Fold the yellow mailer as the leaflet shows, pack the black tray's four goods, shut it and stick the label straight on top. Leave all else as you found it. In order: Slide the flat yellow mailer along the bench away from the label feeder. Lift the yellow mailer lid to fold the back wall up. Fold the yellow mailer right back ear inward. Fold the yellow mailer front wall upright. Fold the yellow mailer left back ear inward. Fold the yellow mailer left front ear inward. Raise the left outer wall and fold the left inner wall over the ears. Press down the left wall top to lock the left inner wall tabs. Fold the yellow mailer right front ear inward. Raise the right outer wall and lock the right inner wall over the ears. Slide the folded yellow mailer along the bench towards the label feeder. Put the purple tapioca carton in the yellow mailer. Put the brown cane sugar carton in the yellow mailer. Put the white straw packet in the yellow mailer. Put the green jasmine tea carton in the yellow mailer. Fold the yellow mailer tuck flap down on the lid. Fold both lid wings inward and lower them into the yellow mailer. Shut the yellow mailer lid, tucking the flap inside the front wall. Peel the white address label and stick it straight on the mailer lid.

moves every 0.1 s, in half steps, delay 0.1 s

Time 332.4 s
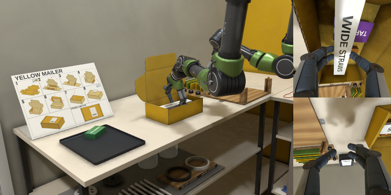C517 R579587636472591532426500433027t500477645i512522646m488522646e641561549 L527612595503598521432487573036t500527644i512474646m488474646e559560487

L502512499t500502499i500498500m500497500
Li500498500
hold
Li500499500
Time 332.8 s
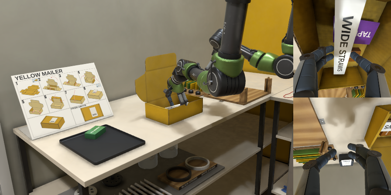C517 R579587635472591532426500433027t500477645i512522646m488522646e641561549 L527616596504598521433487573041t500529644i512472646m488471647e559560487

hold
Li500499500
hold
Li500499499
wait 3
L501482497
L501460497
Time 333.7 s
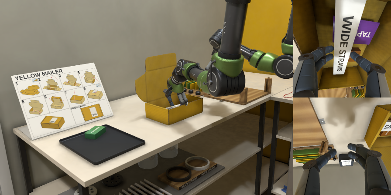C517 R579587636472591532426500433027t500477645i512522646m488522646e641561549 L527616596504598521433487573041t500529644i512471646m488471647e559560488

L497428495503498501500i500499501m500499500
L489406490502492499500t500505501i500495501m500495500
L462416474500476496500t500514501i500487501m500487500
L433438455497458492500t500522501i500480500m500479500
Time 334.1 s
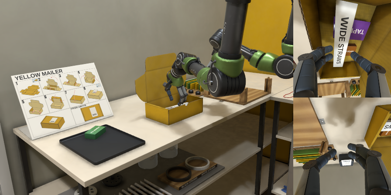C517 R579587636472591532426500433027t500477645i512522646m488522646e641561549 L527608595504598522432486572043t500530644i512469646m488470647e559560487

L411466439498444489500t500525501i500476500m500475500
L399482432498436489500
L397490428501434490500t500510500
L397494428501432490500
